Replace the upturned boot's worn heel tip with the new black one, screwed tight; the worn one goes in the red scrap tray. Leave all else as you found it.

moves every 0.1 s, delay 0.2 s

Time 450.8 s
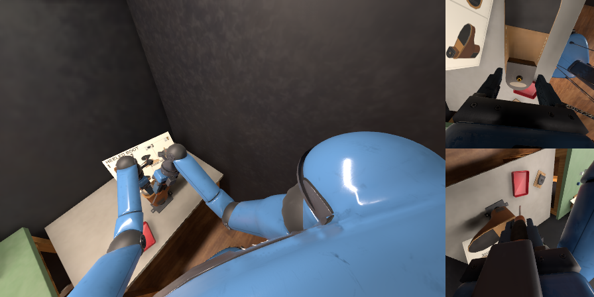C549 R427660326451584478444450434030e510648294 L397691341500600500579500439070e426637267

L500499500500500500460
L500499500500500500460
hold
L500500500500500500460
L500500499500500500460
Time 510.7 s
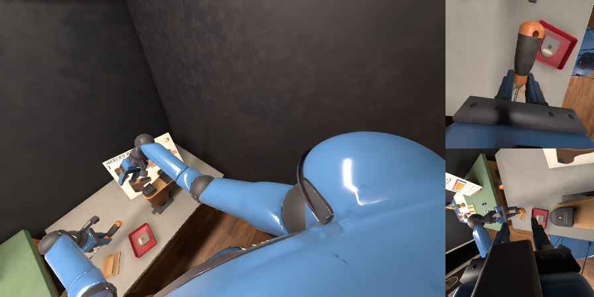C549 R387659335445575464548564560048e481625311 L354716287517596521579499439027e410647236

B527518491
B529519490
B530520490
R500500500 B532521489
B532522489
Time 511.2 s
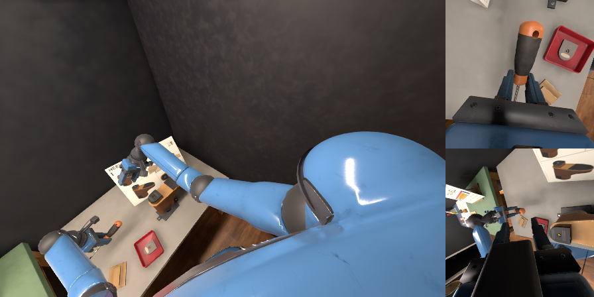C549 R387659335445575464548564560048e482625311 L355717287517596520579499439027e411647236

B532522489
B532521489
B531520489
B530520490
B527518491
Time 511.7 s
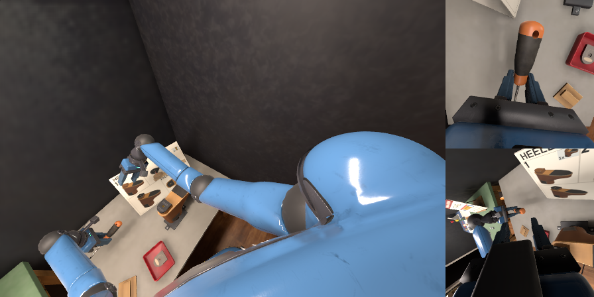C549 R387659335446576464548564560048e482625311 L355717287517596520579499439027e411647236

B524516492
B521514493
B517512494
B513509495
B509506497
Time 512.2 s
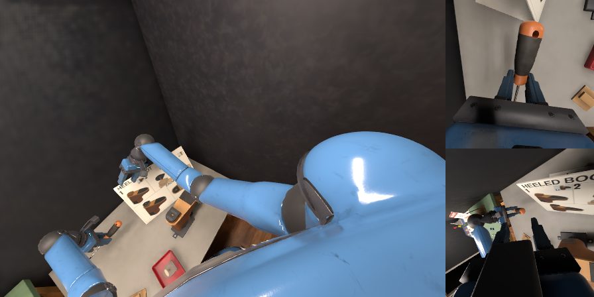C549 R387659335446575463548564560048e483625310 L355717287517596520579499439027e412647235

B505503498
hold
hold
hold
hold
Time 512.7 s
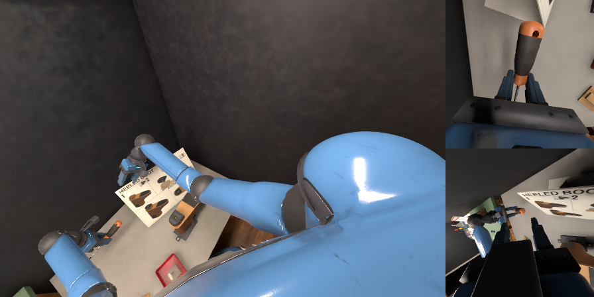C549 R387659335446575463548564560048e483625310 L355717287517596520579499439027e413647235

hold
hold
L498508492497499502500
L496516483495497504500
L494523473492495505500
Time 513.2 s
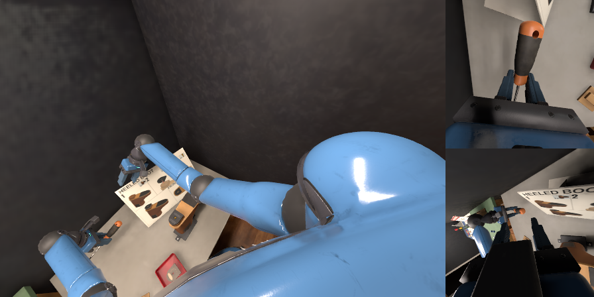C549 R387659335445575463548564560048e483625310 L354717287517597520579499439027e413647235

L492528467490495507500
L492529467490495508500
L493527471491495507500
L495521479494497505500
L497514487496498504500
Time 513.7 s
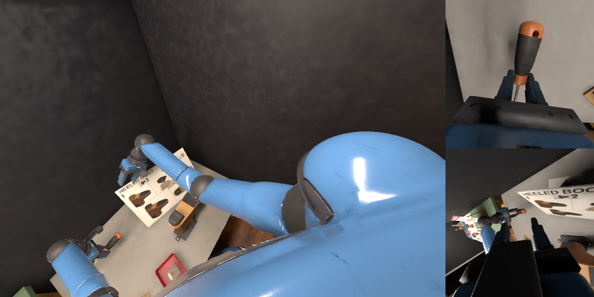C549 R387659335445575464548564560048e483625310 L350732271505600505584499446027e415649232

L499507493
L500502498
hold
hold
hold
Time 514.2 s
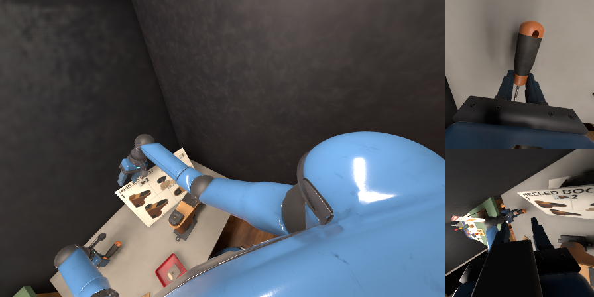C549 R387659335445575463548564560048e483625310 L349737266500600500586500449027e415649231

L501509500
L501518500
L501518500
L500513500
L500509500
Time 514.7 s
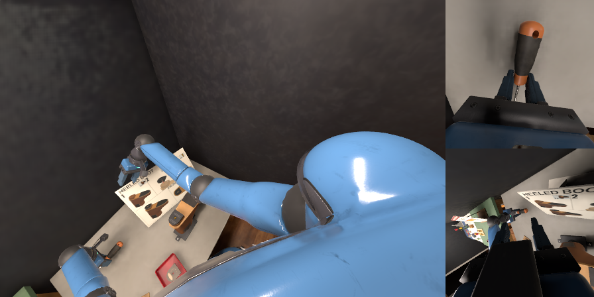C549 R387659335445575464548564560048e483625310 L350743266500600500586500449027e412648233

L501506500
L501503500
hold
hold
hold
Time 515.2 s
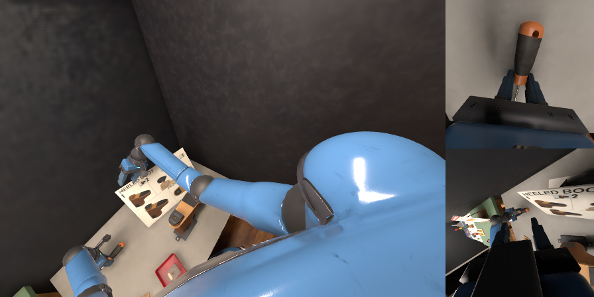C549 R387659335445575464548564560048e483625310 L349746266500600500586500449027e410646234

L500501500500500500517
hold
hold
hold
hold
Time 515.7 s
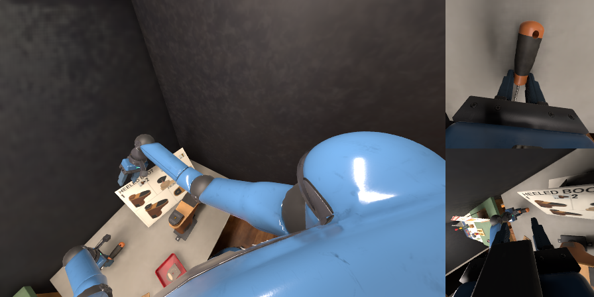C549 R387659335445575464548564560048e483625310 L349746266500600500586500449027e410646234

hold
L500498500
L501491500
L501482500500500500526
L500473500
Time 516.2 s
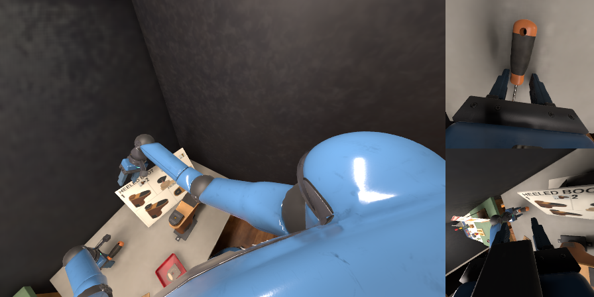C549 R387659335445575463548564560048e483625310 L350745266500600500586500449044e411647233

L500466500
L500462500
L500461500499500499500
L500468500
L500479500499500499500
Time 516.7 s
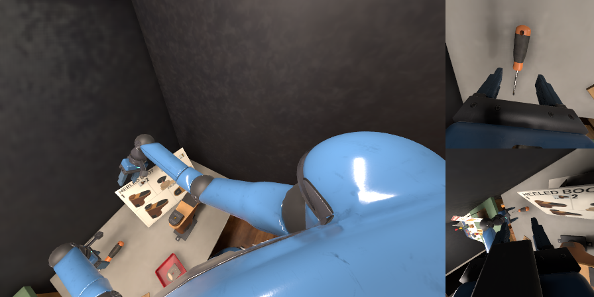C549 R387659335445575463548564560048e483625310 L349727266500600500586500449070e418651230

L500489500
hold
L499499500
hold
hold
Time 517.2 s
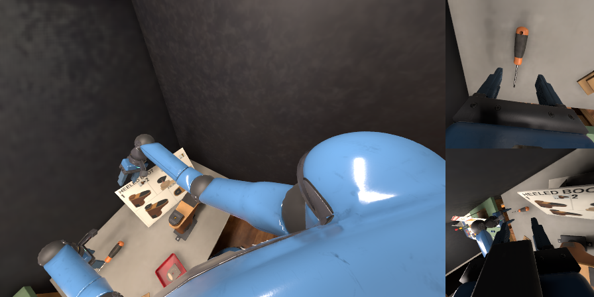C549 R387659335445575463548564560048e483625310 L349721266501600499586499448070e419651230

hold
hold
hold
hold
hold
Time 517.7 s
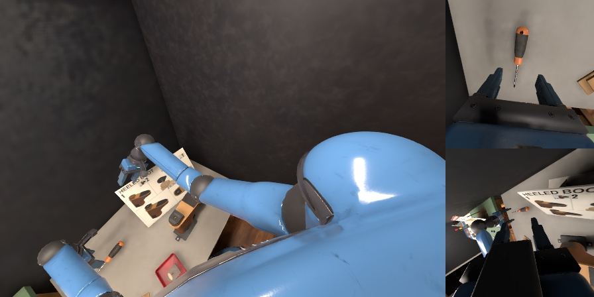C549 R387659335445575464548564560048e483625310 L349721266501600499586499449070e418651230

hold
hold
hold
hold
hold
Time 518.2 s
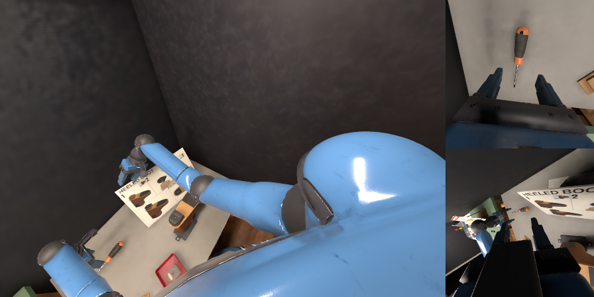C549 R387659335445575464548564560048e483625310 L349721266501600499586499449070e418651230

done
